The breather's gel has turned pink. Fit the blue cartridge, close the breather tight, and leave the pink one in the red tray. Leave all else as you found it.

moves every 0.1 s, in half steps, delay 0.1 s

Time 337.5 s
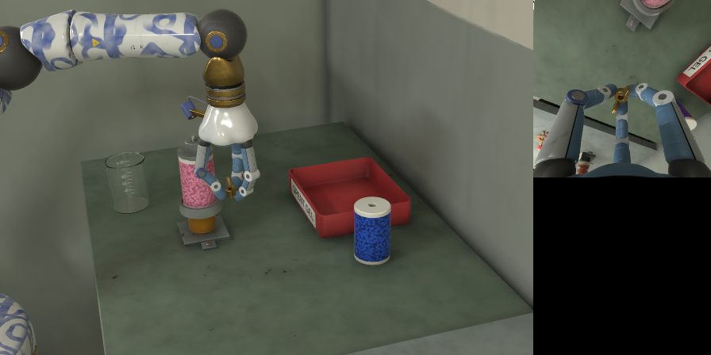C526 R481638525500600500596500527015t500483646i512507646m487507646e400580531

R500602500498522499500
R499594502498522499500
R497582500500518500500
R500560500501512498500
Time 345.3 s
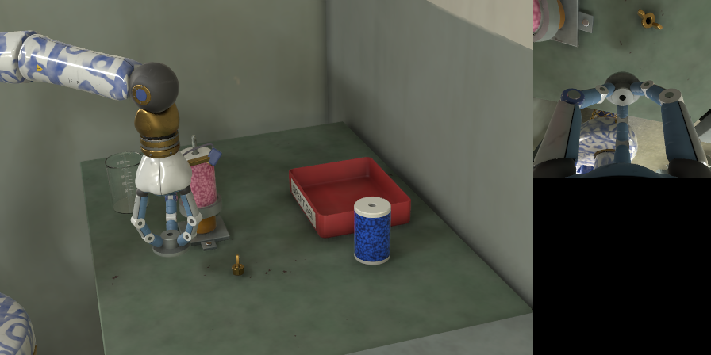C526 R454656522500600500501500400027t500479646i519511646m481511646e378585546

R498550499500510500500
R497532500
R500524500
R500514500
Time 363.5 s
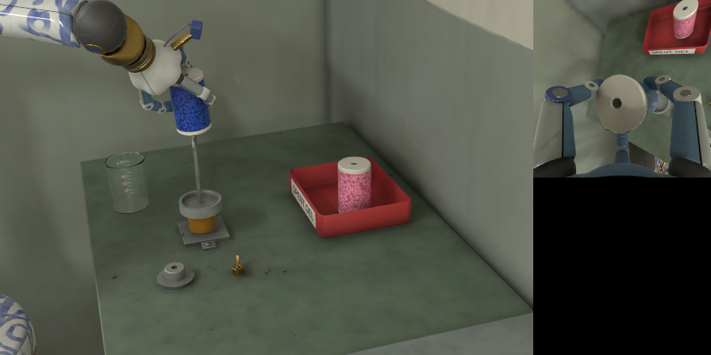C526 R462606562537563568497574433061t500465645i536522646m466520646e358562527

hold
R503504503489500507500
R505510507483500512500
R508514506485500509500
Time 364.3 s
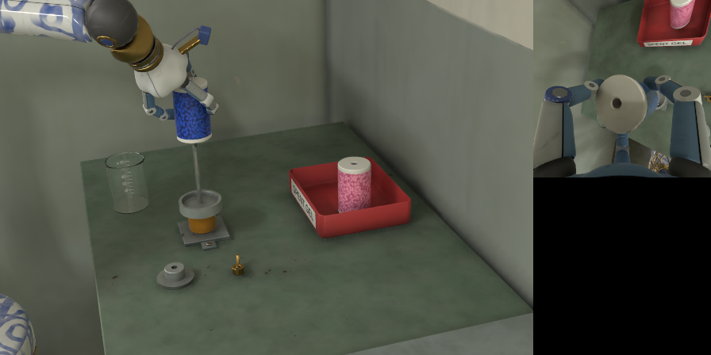C526 R463610563533571562493567426062t500465645i536522646m466520646e361564530

hold
hold
hold
R498518499
R498540499
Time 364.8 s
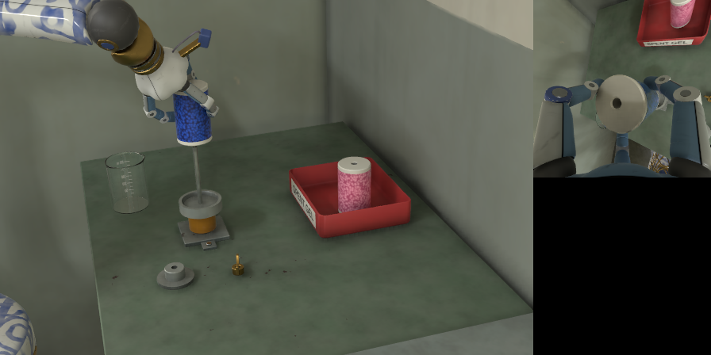C526 R463611563533571562493567426062t500465645i536522646m466520646e361564530

R498560499e503512515
R498570499e508516519
R498574499e511516519
R498574499e513516518
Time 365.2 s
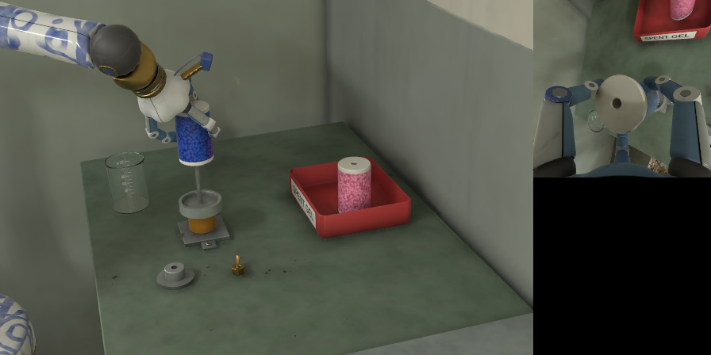C526 R462623563533571562493567426062t500465645i536522646m466520646e362566532

R498564499
R498554499
R500540497
R500528497
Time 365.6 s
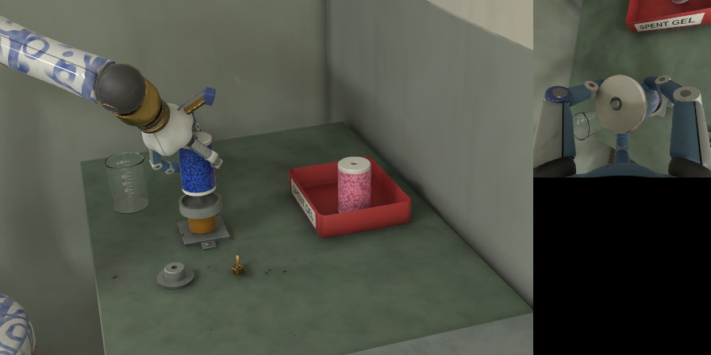C526 R462637563533571562493567426062t500465645i536522646m466520646e365569536

R500522500
R500520500
R500512500
Rt500506499i484490496m515491496
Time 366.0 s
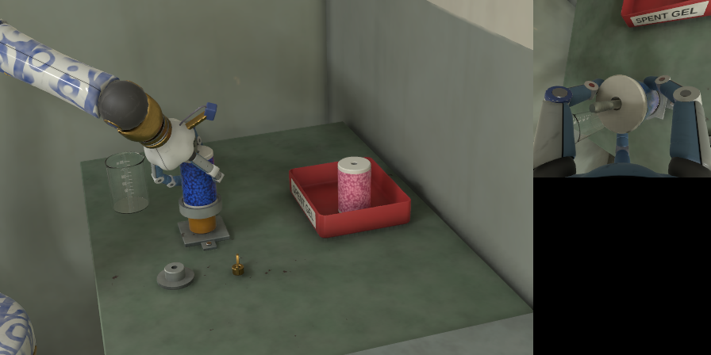C526 R463643563533571562493567426062t500465645i536522646m466520646e366571537

Rm514492496
Rm515493496
R500500500t500504499i487495498m511496498
Rt500501500i496498500m504499500
R500498500t500499500i500501500m500501500
Rt500499500i501501500m499501500
Rt500498500i501501500m498501500
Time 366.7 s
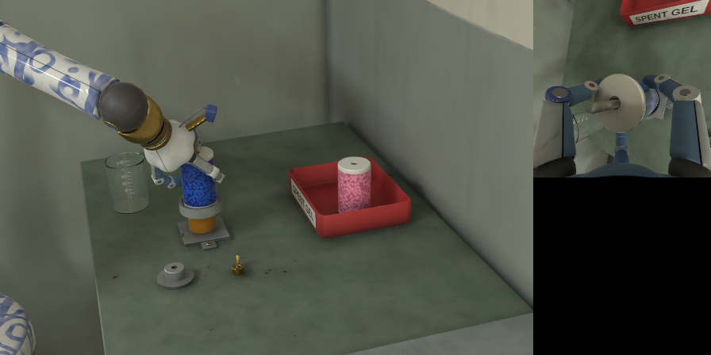C526 R462643563533571562493567426063t500465645i538520647m465518646e366571537

Rt500498500i502501500m498501500
R500498500t500492500i504503500m495503500
R500496500t500486501i509506500m491506500
R498492499t500487501i507505500m492506500
R496476492t500491501i504503500m495505500
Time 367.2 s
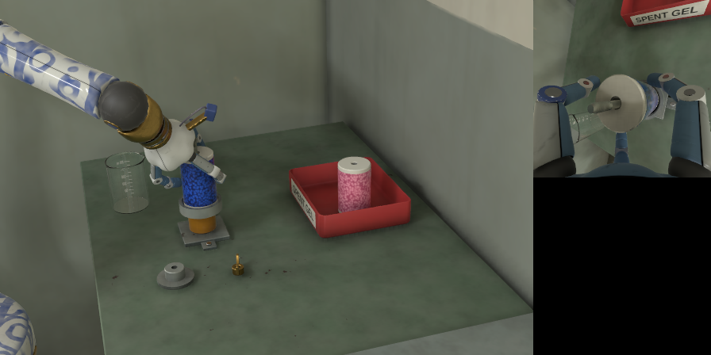C526 R463642563533571562493567426080t500454646i544524647m458522646e366571537

R493458487i500501500
R491434480e478478477
R487418474497498500500e473476473
R487418472489494504500e483480476
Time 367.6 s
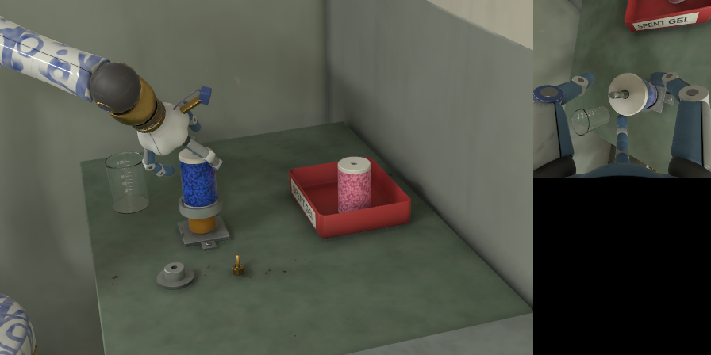C526 R461632560533571562493567426089t500448647i546526647m455526646e363567534

R489428463478490508500
R489450440474488510500
R487472415474488510500
R487490402472488509500e521490486
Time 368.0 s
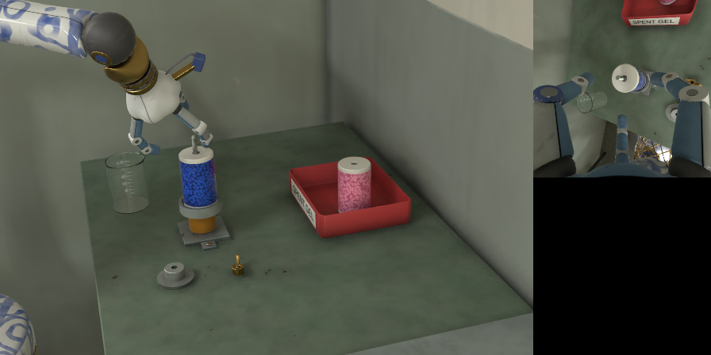C526 R458619549526581553496555417089t500448647i546526647m455526646e361564529

R488504403471486510500e526496493
R491522416468486510500
R492540427467484512500
R493562445466484511500
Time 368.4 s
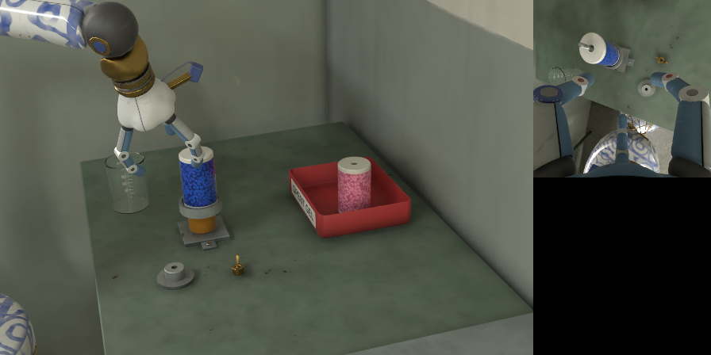C526 R455622530516592537501537407089t500448647i546526647m455526646e366562527

R496580458467486512500
R496594473468488510500
R500600484470488509500e528550548
R499596494474488507500e524554550
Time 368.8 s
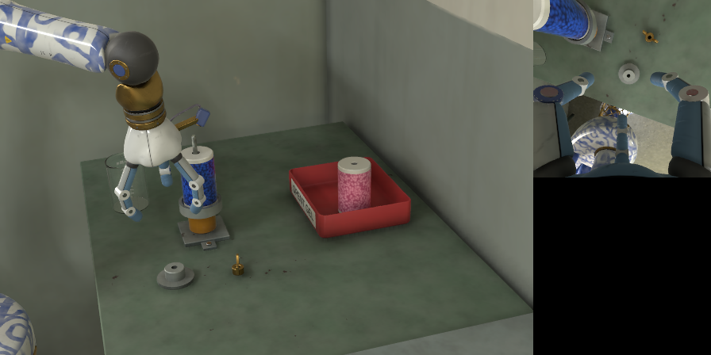C526 R454640522505599516509516402089t500448647i546526647m455526646e372567532

R501586498478490508500
R500566500483492505500
R499546502487494503500
R499520502
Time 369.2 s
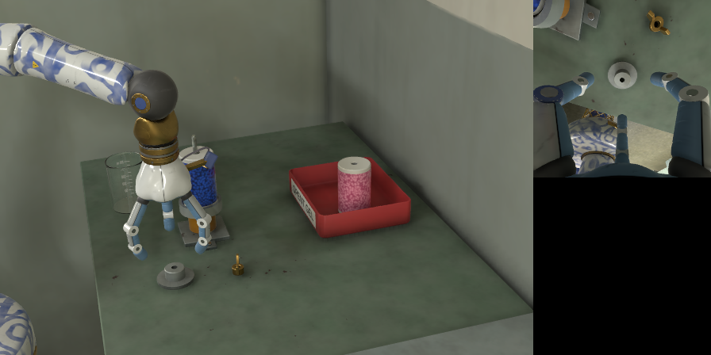C526 R454656521500600502515502401089t500448647i546526647m455526646e377578541

R500506500
hold
hold
hold
hold
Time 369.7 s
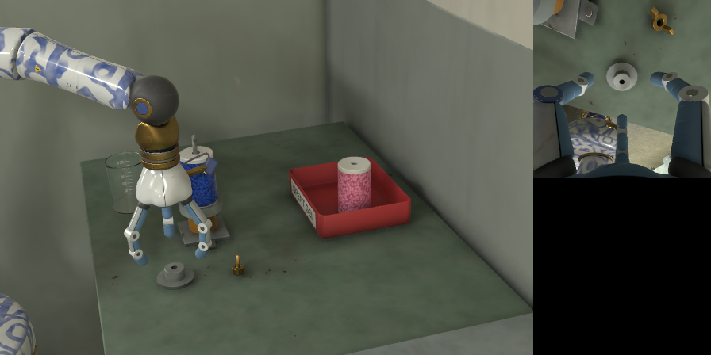C526 R454658521500600500516500401089t500448647i546526647m455526646e377579542

R502518501t500505500i495497500m505497500
R502534501t500511500i490494500m510494500
R503538500t500512500i490494500m511494500
R500534500t500512500i490494500m510494500
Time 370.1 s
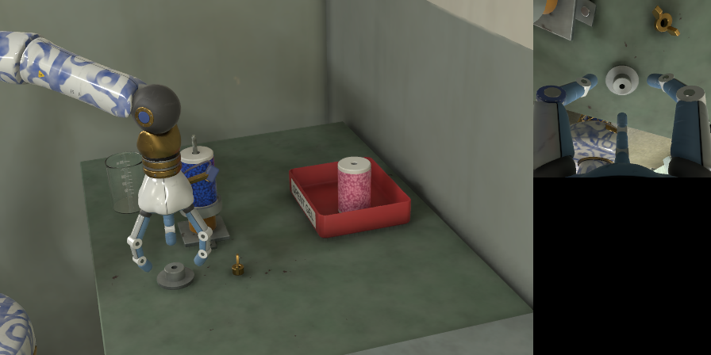C526 R454662521500600500516500401075t500455647i540523647m461523646e378581543

R500530500t500512500i489494500m510494500
R500526500t500503499i497498499m503498499
R500516500t500507498i492495498m508495498
R500506500t500503500i497498500m503498500
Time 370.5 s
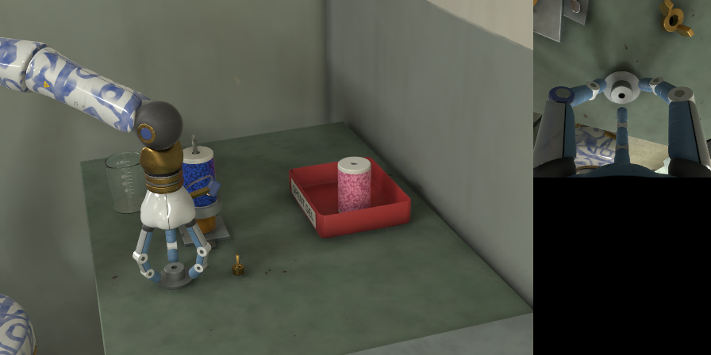C526 R454668521500600500516500401053t500466646i530517646m470517646e380583544

Rt500503500i496498500m503498500
Rt500507499i492495498m508496498
Rt500503501i497499501m502499501
Rt500503501i497499501m502499501
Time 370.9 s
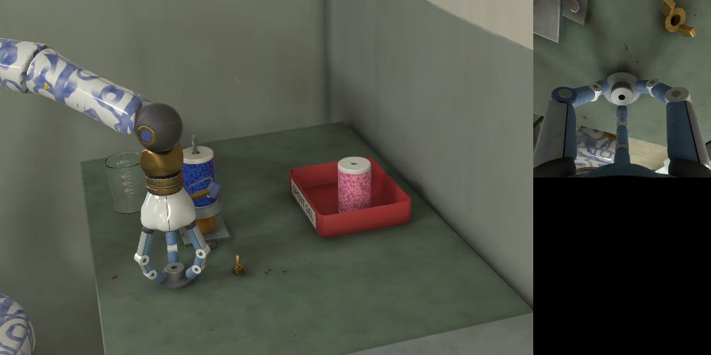C526 R454669521500600500516500401039t500472646i524513645m477514645e380583544

Rt500503501i498499502m501499502
Rt500505500i496498500m503498500
Rt500505500i496497500m504498500
Rt500505500i495497500m504498500
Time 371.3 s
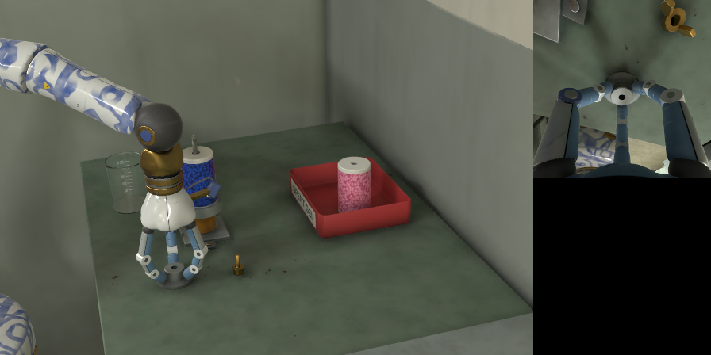C526 R454669521500600500516500401033t500476647i521512647m478512646e380583544

Rt500501500i500499500m504498500
Rt500504498i495497497m505497498
Rt500510495i488493493m511493494
Rt500513494i483491491m515492492
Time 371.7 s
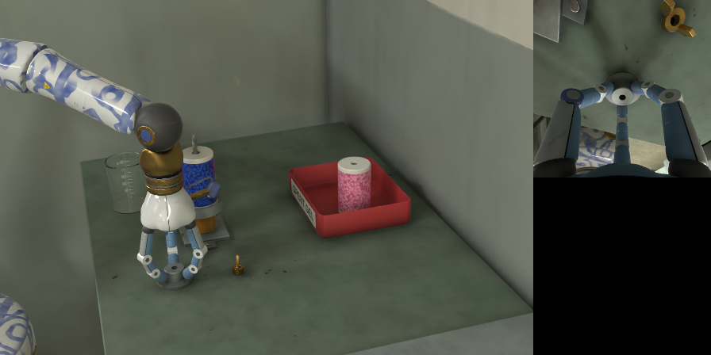C526 R454669521500600500516500401030t500478647i520512647m480511647e380583544

R500496500t500510496i487493494m511494494
R500476500500498500500i489492495
R500452500500496500500
R500426500500488500500m512494495
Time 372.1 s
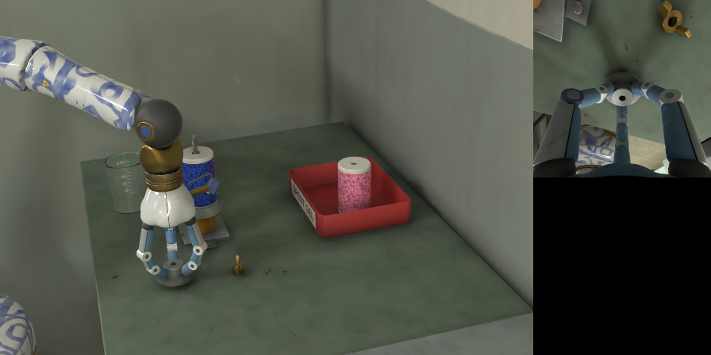C526 R454666521500600500517500401028t500479646i519511646m480511646e380583544

R500408500500480500500
R500396500500476500500t500511496i487492494m513493494
R500390500499476502500t500512495i485491493m515492493
R502390501499476502500t500514494i483490491m516491492
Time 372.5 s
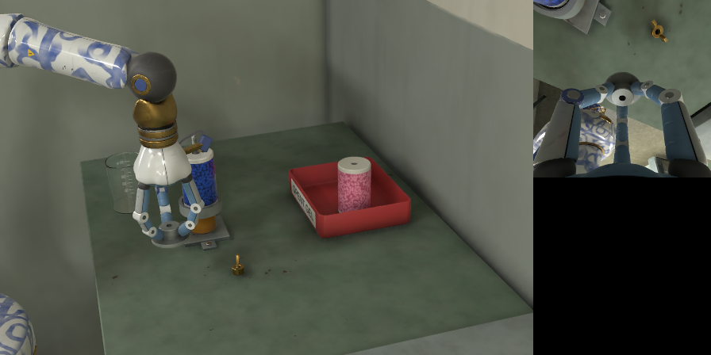C526 R454646521501600500531500405028t500479646i519511646m481511646e376575539

R504390508500474500500
R505394522502472501500m517491492
R509402540502470501500t500513494
R515422564499466502500
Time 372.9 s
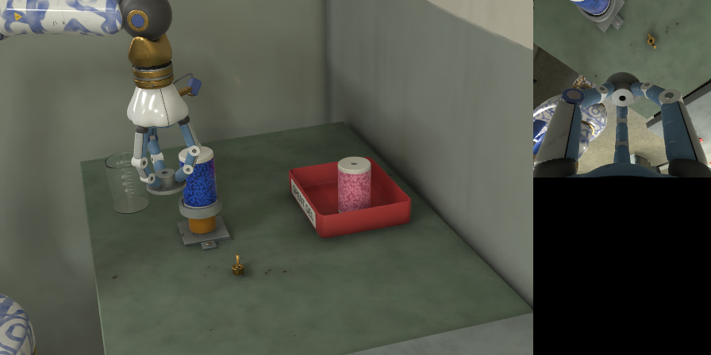C526 R455624525500600500548500412027t500479646i519512646m480511646e374568532

R519444585500466500500
R522472600502468501500
R523490606502470501500
R524504601500476500500
